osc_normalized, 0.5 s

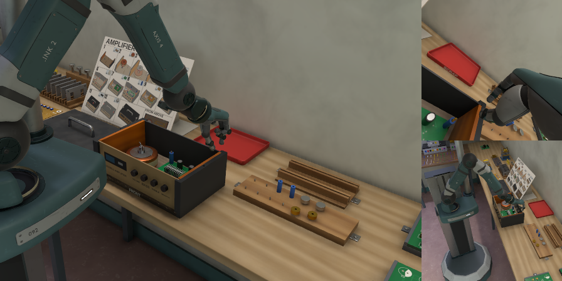R 232 526 151, 8 16 -98, 30 94 17, 9, tips 16 30 125, 16 64 126, 6 44 73. Base. Camera 681 -410 722, -39 79 -48, 88 47 5

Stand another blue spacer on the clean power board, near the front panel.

[0.653, 0.226, -0.115, -0.259, 0.029, -0.118, 0.82, 0.000, 0.000, 0.000, 0.000, 0.000, 0.000, -0.001, -0.007, 0.006, 0.000, 0.000, 0.000]
